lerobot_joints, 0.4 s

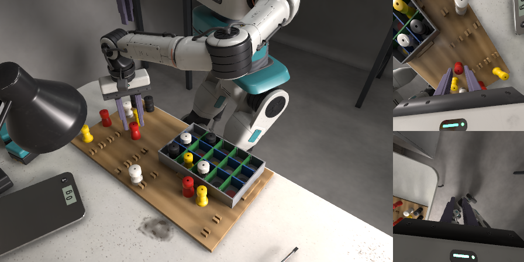R joints 89 69 -71 133 -78 103 -58, 318 -269 210, 0 0 -100, -84 -54 0, 24. L joints 88 33 -99 95 88 -81 -37, 474 142 70, 0 0 -100, 99 -16 0, 37. Torso joints 307. Base. Camera 637 828 669, -36 -64 -68, -87 49 -1
{"right_j1.pos": 89.1, "right_j2.pos": 69.3, "right_j3.pos": -71.4, "right_j4.pos": 132.7, "right_j5.pos": -77.8, "right_j6.pos": 103.2, "right_j7.pos": -57.9, "right_grip.pos": 18, "left_j1.pos": 87.9, "left_j2.pos": 33.2, "left_j3.pos": -98.6, "left_j4.pos": 95.1, "left_j5.pos": 87.6, "left_j6.pos": -80.6, "left_j7.pos": -37.0, "left_grip.pos": 29, "t1.pos": 307.1, "forward.pos": 0.0, "left.pos": 0.0, "turn_left.pos": 0.0}

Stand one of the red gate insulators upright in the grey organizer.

{"right_j1.pos": 89.1, "right_j2.pos": 69.3, "right_j3.pos": -71.4, "right_j4.pos": 132.7, "right_j5.pos": -77.8, "right_j6.pos": 103.2, "right_j7.pos": -57.9, "right_grip.pos": 18, "left_j1.pos": 87.3, "left_j2.pos": 33.1, "left_j3.pos": -98.9, "left_j4.pos": 95.0, "left_j5.pos": 86.8, "left_j6.pos": -80.0, "left_j7.pos": -36.9, "left_grip.pos": 0, "t1.pos": 307.2, "forward.pos": 0.0, "left.pos": 0.0, "turn_left.pos": 0.0}
